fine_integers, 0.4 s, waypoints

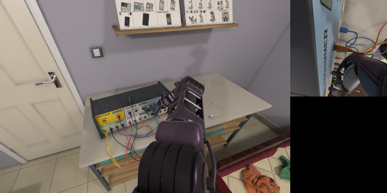R 305 -583 938, 94 31 -13, -17 12 -98, 0, tips 11 31 90, 16 47 92, 5 38 53, -9 35 47, -18 35 43. Base. Head -66 39. Camera 80 -80 1505, 31 -71 -63, -92 -40 0
30522,-58333,93773,-13381,11552,-8027,0,1076,3106,8992,1566,4677,9248,538,3753,5315,-872,3545,4683,-1825,3521,4282,0,0,0,-11592,6814

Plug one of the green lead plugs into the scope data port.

31268,-58761,93920,-13362,11547,-8061,0,1770,5001,7789,1954,2833,7858,539,3755,5307,-796,3475,4737,-1788,3522,4274,19,-10,10,-11560,6820
